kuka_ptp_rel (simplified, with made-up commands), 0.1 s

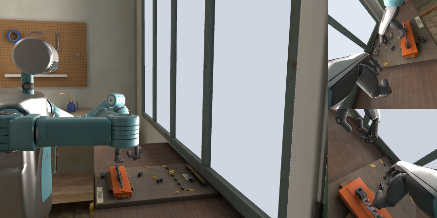R joints 100 7 -93 113 48 -89 95, 445 72 72, 4 4 -100, 97 22 5, 24, tips 16 20 107, 17 74 108, 6 43 74. L joints 49 53 -19 119 81 -88 -10, 466 240 102, 0 0 -100, -57 82 0, 15, tips 17 -25 106, 17 -68 108, 6 -43 74. Torso joints 234. Base. Camera 310 -1067 445, 24 96 -13, 97 -24 1

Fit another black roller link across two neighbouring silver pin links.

R: PTP_REL {A1 0.47, A2 3.27, A3 -0.43, A4 -2.11, A5 1.59, A6 6.90, A7 -9.47}
R: GRIP(24.6)
L: GRIP(15.5)
